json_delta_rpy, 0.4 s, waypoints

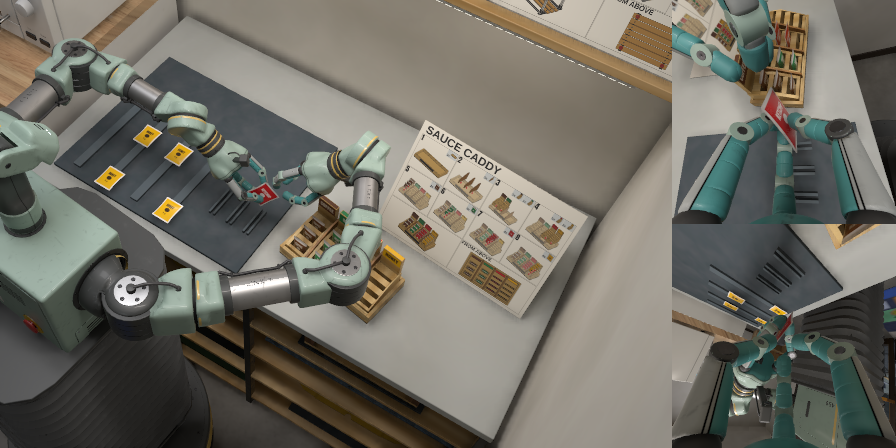R 503 -195 220, -29 64 -71, -94 -32 10, 21, tips 0 -18 147, 16 9 147, -16 9 147. L 483 -141 165, 16 -70 -70, -92 -36 16, 0, tips 0 13 145, 5 -2 146, -5 -2 146. Base. Camera -289 -754 1575, 48 26 -84, 58 -81 9

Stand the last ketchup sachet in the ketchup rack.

{"right": {"position": {"x": -10.6, "y": 13.7, "z": -21.8}, "rotation": {"roll": -2.7, "pitch": 4.0, "yaw": -2.7}, "thumb": {"thumb_x": 0.0, "thumb_y": -0.3, "thumb_z": 0.7}, "index": {"index_x": -0.4, "index_y": -0.3, "index_z": 0.0}, "middle": {"middle_x": 0.4, "middle_y": 0.0, "middle_z": -0.1}}, "left": {"position": {"x": 0.1, "y": 0.0, "z": -0.1}, "rotation": {"roll": 0.1, "pitch": 0.0, "yaw": 0.0}, "grip": 0.17, "thumb": {"thumb_x": 0.0, "thumb_y": -20.8, "thumb_z": -12.1}, "index": {"index_x": -26.8, "index_y": 14.0, "index_z": -22.6}, "middle": {"middle_x": 27.8, "middle_y": 15.0, "middle_z": -23.8}}}
